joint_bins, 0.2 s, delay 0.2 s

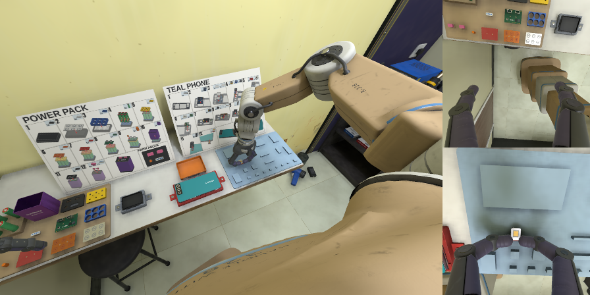R joints 88 35 -126 84 -52 1 -122, 404 -329 10, 0 0 -100, -14 -99 0, 8, tips 0 -13 129, 0 11 130. L joints 132 43 -129 124 -67 19 -105, 329 308 235, 0 0 -100, 0 -100 0, 126, tips 0 75 146, 0 -74 147. Torso joints 553. Base. Head -30 50. Camera 85 -39 619, 55 -33 -77, -51 -86 0

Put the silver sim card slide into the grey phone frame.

132 125 133 146 120 121 145 0 128 128 128 128 128 128 128 128 128 128 128 128 128 255 128 128 128 128 128 128 128 128 128 128 128 128
